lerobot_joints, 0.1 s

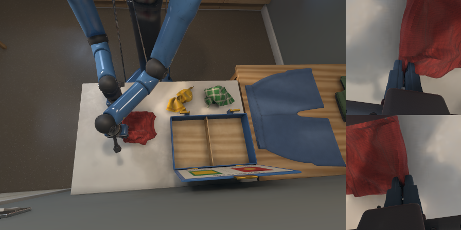R joints -25 -4 115 2 -95 17, 421 -45 65, 22 15 -96, 16 -98 -12, 7. L joints -30 30 70 -5 -104 -142, 535 -25 67, -2 12 -99, -16 98 12, 7. Torso joints 684. Base. Camera 695 173 947, -32 4 -95, -10 99 7
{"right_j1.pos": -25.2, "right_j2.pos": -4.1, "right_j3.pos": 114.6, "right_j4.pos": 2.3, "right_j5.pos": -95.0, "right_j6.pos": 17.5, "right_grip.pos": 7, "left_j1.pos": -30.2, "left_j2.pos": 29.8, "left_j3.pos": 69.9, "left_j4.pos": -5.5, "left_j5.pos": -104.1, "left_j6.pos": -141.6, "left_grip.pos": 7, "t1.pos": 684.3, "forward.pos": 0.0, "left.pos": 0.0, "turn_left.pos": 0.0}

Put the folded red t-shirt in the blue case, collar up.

{"right_j1.pos": -28.9, "right_j2.pos": -2.2, "right_j3.pos": 115.8, "right_j4.pos": -0.1, "right_j5.pos": -98.6, "right_j6.pos": 20.4, "right_grip.pos": 5, "left_j1.pos": -28.1, "left_j2.pos": 27.7, "left_j3.pos": 76.5, "left_j4.pos": -3.9, "left_j5.pos": -107.4, "left_j6.pos": -143.6, "left_grip.pos": 5, "t1.pos": 684.4, "forward.pos": 0.0, "left.pos": 0.0, "turn_left.pos": 0.0}
